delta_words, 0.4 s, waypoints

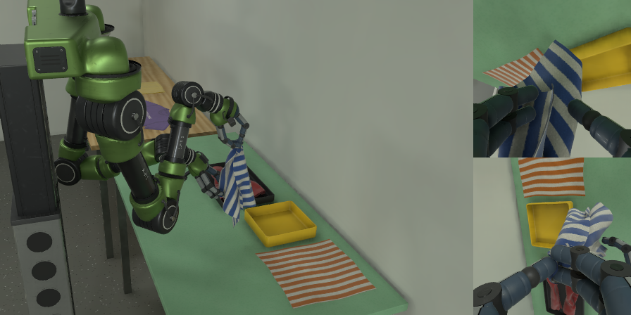R 24 617 1424, 41 90 18, -82 44 -36, 0, tips 0 -5 142, 12 7 145, -12 6 145. L -30 819 1477, 68 71 -20, 29 0 96, 30, tips 0 24 145, 12 -22 147, -12 -23 146. Base. Camera 1014, 1 43 90, 100 -3 0

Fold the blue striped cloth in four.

R right 0t500508496i500493496m500493497 L up 1 near 1 close 13t500493500i500508500m500506500 B500500500
